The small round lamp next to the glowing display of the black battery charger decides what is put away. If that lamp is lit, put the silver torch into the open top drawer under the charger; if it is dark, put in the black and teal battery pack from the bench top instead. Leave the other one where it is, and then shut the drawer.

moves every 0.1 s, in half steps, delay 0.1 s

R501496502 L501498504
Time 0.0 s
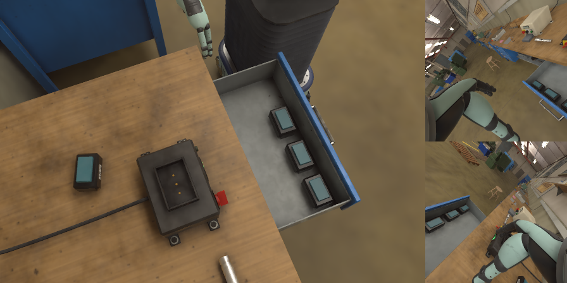C569 R493681386500600500536500407081t513490603i518589604m503590605e443682449 L596645399500600500464500593081t513510603i518411604m503410605e642627465

R500498500500502500500
R498500493501508496500 L501496502
R492506477503518490500
R485514458504528485500e504508485
R474522443505540481500e506514479
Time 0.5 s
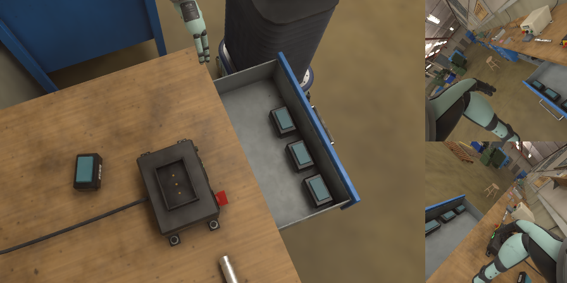C569 R491683380507600502524501403081t513490603i518589604m503590605e444683447 L596645399500600500464500593081t513510603i518411604m503410605e642627465

R466532428506552477500e506514477
R455542415506560477500e507516475
R444552408504568478500e510510472
R430564406503574480500e510516472
R418570407498578485500e510518472
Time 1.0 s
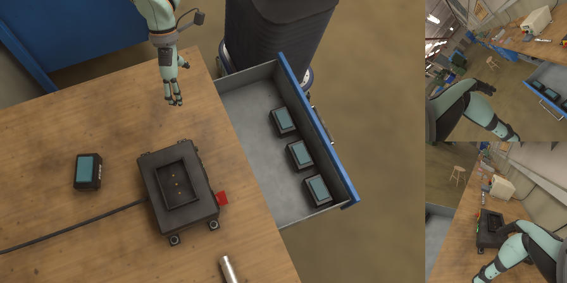C569 R477697356530595499466509406081t513490603i518589604m503590605e446686440 L596645399500600500464500593081t513510603i518411604m503410605e642627465

R406574414494580492500e512512470
R397574424490580497500e512514470
R389566436486576505500e514510473
R387554452481570509500e512504472
R385546464479562515500e513508477 L503500505
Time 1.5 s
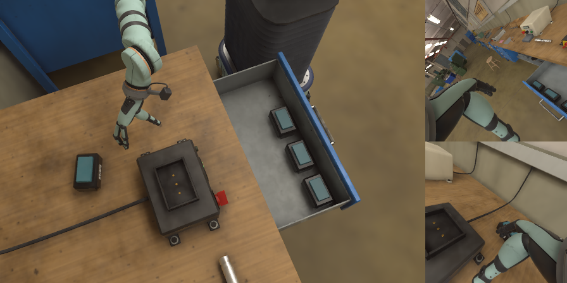C569 R448717334521593471412505452081t513489603i518589604m503590605e450689432 L596645399500600500464500593081t513510603i518411604m503410605e642627465

R392526477478552519500e512498480
R402518487478544519500e510506478
R416504496480536519500e509504484
R432500500483528518500e508504486
R449496503488520515500e508502488
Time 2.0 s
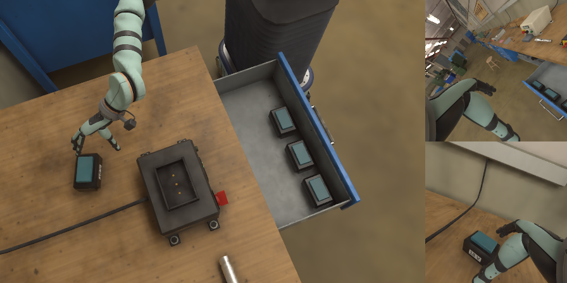C569 R421723329492587452402485489081t513489603i518589604m503590605e452688428 L596645399500600500464500593081t513510603i518411604m503410605e642627466

R468490504490512512500
R486492505
R496496505
hold
hold
hold
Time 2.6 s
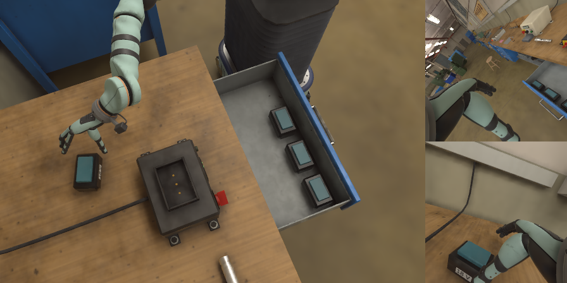C569 R416722329485585449402479495081t513489603i518589604m503590605e453688427 L596645399500600500464500593081t513510603i518411604m503410605e642627466

hold
R503492505
R502490507
R502492507
hold
hold
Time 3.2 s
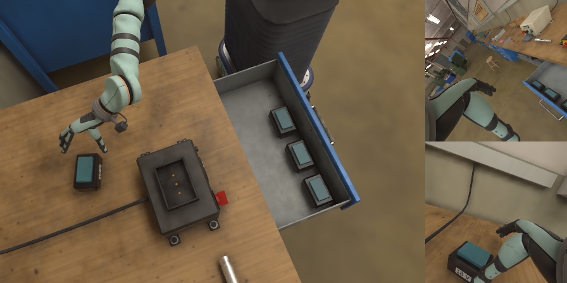C569 R417721329485585449402479495081t513489603i518589604m503590605e452687428 L596645399500600500464500593081t513510603i518411604m503410605e642627466

R496504501501502490500t500502501i500498501m500498500
R490514497501502480500t500505501i500497501
R487530488501500473500t500517504i500489503m500494501
R486544482499500473500t500504501i500498501m500499500
R494550476498500483500t500497500i500501500m500499500
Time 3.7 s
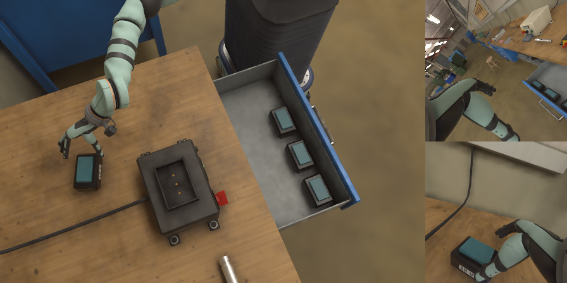C569 R414728326500587450400498496072t513500606i518582606m503586606e456695422 L596645399500600500464500593081t513510603i518411604m503410605e642627466

R501550473t500496499i500502499m500499500
R504538478t500501499i500498500m500496500
R506526487i500498500m500496500
R504512495i500504499m500496500
Rt500503501i500502500m500500499
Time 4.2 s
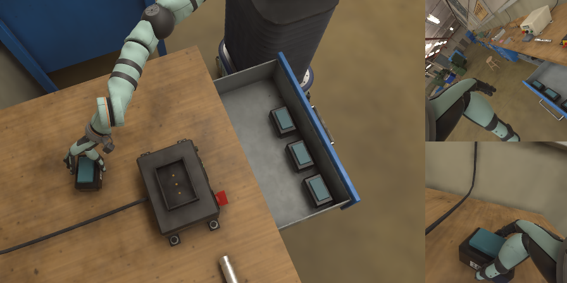C569 R414739320503587450400500495071t513498605i518581607m503582606e464701414 L596645399500600500464500593081t513510603i518411604m503410605e642627466

Rt500506501i500499500m500499500
Rt500509501i500495501m500497500
Rt500510501i500495501
Rt500509500i500496500m500497500
Rt501509500i500495500m500497500
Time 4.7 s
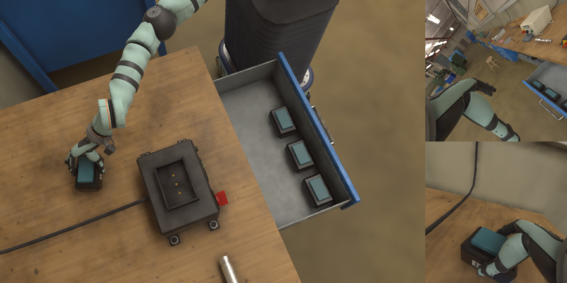C569 R415739320502586450400500496063t512504606i518580607m504579605e464701414 L596645399500600500464500593081t513510603i518411604m503410605e642627466

Rt501510500i500494500m500497500
Rt501512500i500493501m500496500
Rt500514499i500492500m500495500
Rt500515499
Rt501516499i499491500m500495500
Rt501518498i499490500m500494499
R502494507t501520498i500489500m500493499
R504482507t501521497i500487500m500492499
R510458509
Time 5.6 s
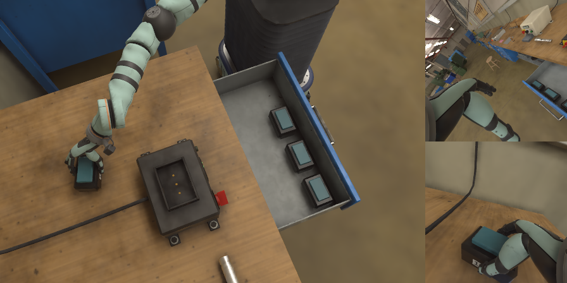C569 R414739320502587450400500496059t513506605i518577606m503577605e463701414 L596645399500600500464500593081t513510603i518411604m503410605e642627466

R518428511500500500500t502523497i500486500m500491499
R523400515
R525386515t503525497i500484500m500490499
R527384516t503526497
R542400512500498500500t503528496i499483500
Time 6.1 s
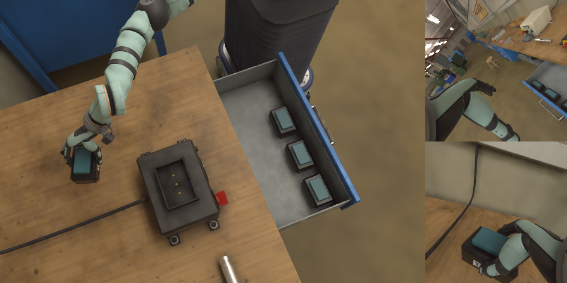C569 R419717322502587450400500496059t512506605i518576606m503577605e460691417 L596645399500600500464500593081t513510603i518411604m503410605e642627466

R566422508500496500500e500472500
R588448504500494500500t504530495i499482499m500489499
R604472500500492500500t504531495i500481499
R609486497498492499500
R611494497499492498500t504533494i500480499m501488499
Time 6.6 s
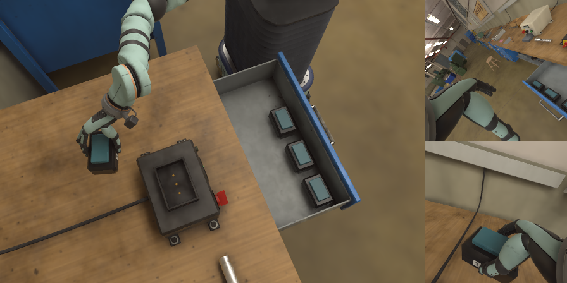C569 R441704322503587451400499491058t512506605i517576606m503577605e459688418 L596645399500600500464500593081t513510603i518411604m503410605e642628466

R611494497501492498500t504534493i500479499
R611492495501490498500t504535493i500478499m501487499
R611492495501490498500t504536492
R611492497500492500500t504537491i499476498
R611492497500492500500
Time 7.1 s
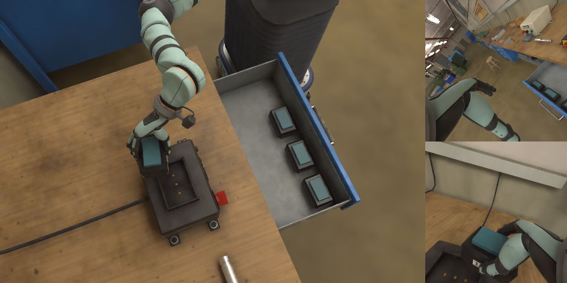C569 R471704320507587451401499484058t512506605i518576606m504577605e466692410 L596645399500600500464500593081t513510603i518411604m503410605e642627466

R611492495499492498500t504539491i499475498m500485498
R611492497499492498500t504540490i500474498
R611494497500492500500t503535492i500477498m500487498
R609494497500492500500t503531494i500480499m501488498
R609492497500492500500t503527496i500483500m501490499
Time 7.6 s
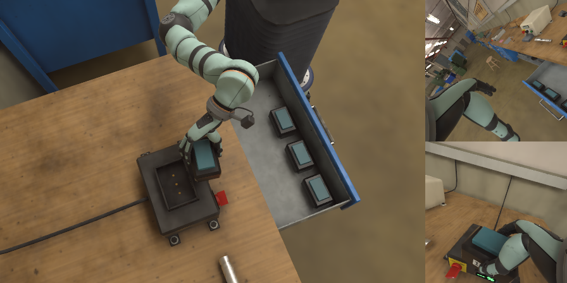C569 R501704318511587452403500477058t512506605i517576606m503577605e481696400 L596645399500600500464500593081t513510603i518411604m503410605e642627466

R606492498500492500500t502525497i500485500m500491499
R608492499498490499500t502523497i500486500
R608494499499492498500m500492499
R606494498501492498500t503531495i500481499m501489499
R604498498500492500500t504541489i500473497m501485498
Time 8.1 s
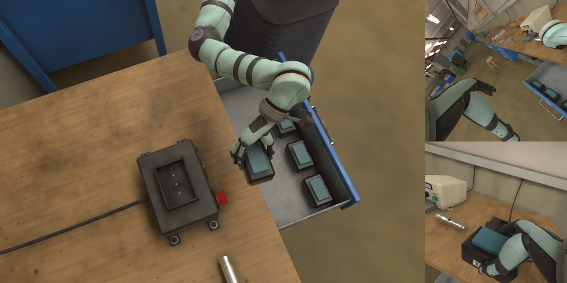C569 R532704316515587453405500470059t512506605i517577606m503577605e502697392 L596645399500600500464500593081t513510603i518411604m503410605e642627466

R602510499498492499500t504542489m500484498
R585536501498494499500t505544486i499470495m500481497e557508495
R551568504500496500500e526526503
R521590506t505543487i499471496m500482497e505542505
R505602505t505538491i500476498m500485498e493550509
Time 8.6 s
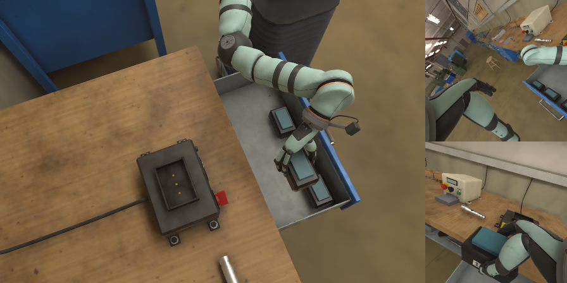C569 R553716315517587454407500465058t512506605i517576606m503576605e514702391 L596645399500600500464500593081t513510603i518411604m503410605e642627466

R499602504t504531495i500481499m501488499e491548510
R498600506t503522497i500486499m501490499e495546511
R500600506t502516499i500490500m500493499e501544511
R500600506t501513499i500492500m500494499e505540512
R498598506t501515499m500493499e509538511
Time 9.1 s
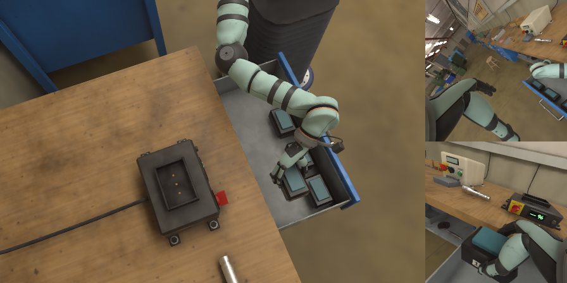C569 R553747315518587454407500464059t513505605i517576605m503576605e512715394 L596645399500600500464500593081t513510603i518411604m503410605e642627466

R498598506t502525497i500486500m501491499e517536513
R499600504t504538492i500477498m501486498e523536513
R499596504t504544488i499472497m501483498e530534512
R498584506i499472496m500483497e532530513
R498560506e530520510
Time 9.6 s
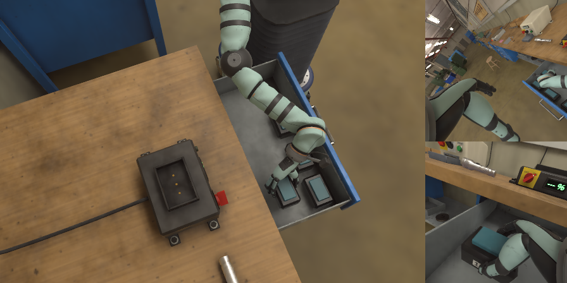C569 R553777315518587454407500464058t512506605i517576606m504576605e518725397 L596645399500600500464500593081t513510603i518411604m503410605e642627466

R498540506t505541489i500473497
R498524506t504535492i500477498m501486498
R498510506t503528495i500482499m501488498
R499500504t503523497i500486500m500490499
Rt501519498i499489500m500492499
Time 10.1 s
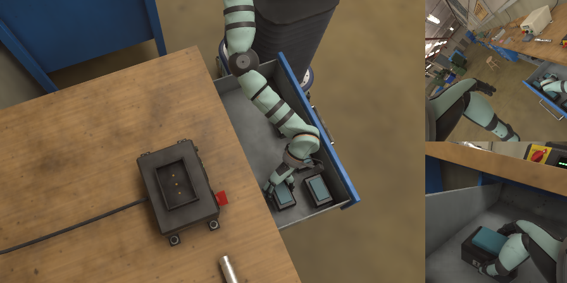C569 R553786315518587454407500464058t513505604i518576606m504576605e522727399 L596645399500600500464500593081t513510603i518411604m503410605e642627466

Rt501517499i499490500m500493500
R501498504500500500500i499491500
Rt501523498i500487500m500491499
Rt502532495i499480499m500487499
R499494504t503538491i499475498m500485498
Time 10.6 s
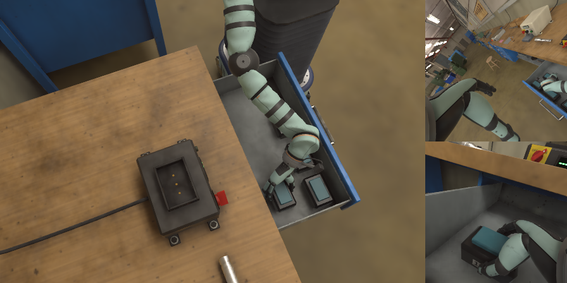C569 R553786315518587454407500464058t513505605i518576605m504576605e522727399 L596645399500600500464500593081t513510603i518411604m503410605e642627466

hold
hold
Rt502538491
R499492504
hold
hold
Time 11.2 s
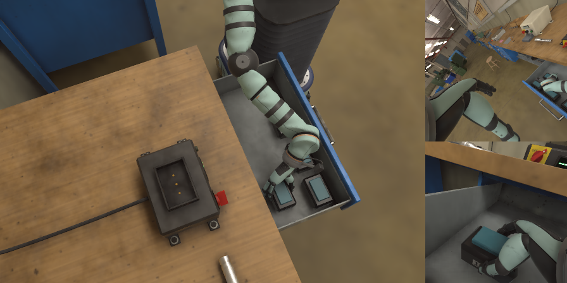C569 R553786315518587454407500464058t513506605i517576606m504576605e521727399 L596645399500600500464500593081t513510603i518411604m503410605e642627466

hold
hold
R501492504
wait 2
R501494504t502531495i500480499m500488499
Rt501512500i500493501m500495500
Rt500499500i500501500m500501500
Rt500499500i500501500m500501500
Rt500499500i500502500m500502500
Rt500498500i500502500m500502500
